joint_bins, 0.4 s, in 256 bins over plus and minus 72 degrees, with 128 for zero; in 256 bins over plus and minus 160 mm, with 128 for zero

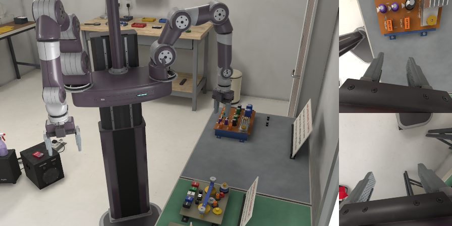R joints 16 14 34 120 0 12 -16, 320 -260 245, 0 0 -100, 0 100 0, 94. L joints 86 27 43 105 -3 5 -135, 78 480 163, -1 0 -100, 78 62 -1, 50. Torso joints 918. Base. Camera 1402 -136 938, -85 22 -47, 26 97 -1

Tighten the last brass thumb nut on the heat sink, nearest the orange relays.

done
